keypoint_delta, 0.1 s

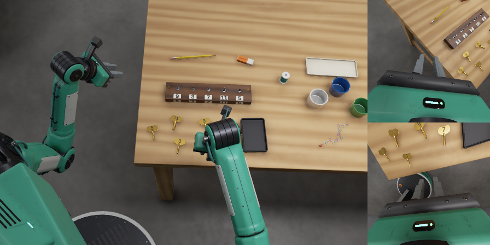R 86 1076 366, -10 99 11, 99 11 -11, 24. L -214 1060 641, 50 76 41, 63 1 -78, 25. Camera 1212, 1 92 40, 100 -1 0

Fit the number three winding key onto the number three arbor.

R477520534500503462500501459 L500500500
